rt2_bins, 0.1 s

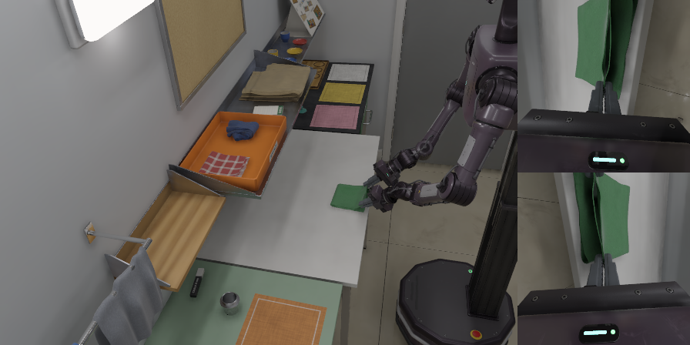R 455 -70 35, 76 20 -62, 63 0 78, 3. L 459 58 29, 76 -21 -62, -63 1 -78, 3. Base. Camera 362 1566 1324, 27 -76 -59, -96 -28 -8

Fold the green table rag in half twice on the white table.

0 129 128 130 128 128 128 200 130 128 130 128 128 128 200 128 128 128
